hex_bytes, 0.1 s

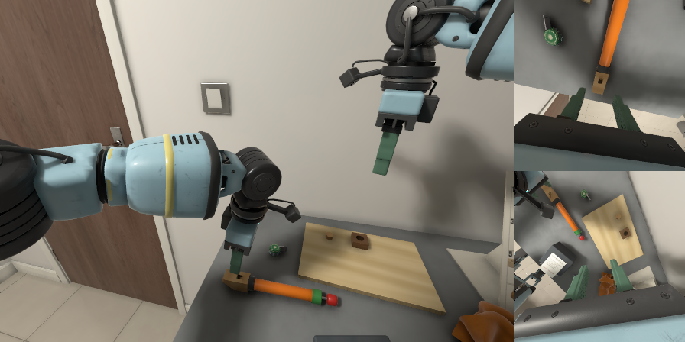R 220 154 344, 0 100 1, 52 -1 86, 40. L -37 370 332, -16 99 4, -21 1 -98, 50. Base. Camera 465, 0 45 90, 100 0 0

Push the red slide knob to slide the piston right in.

done
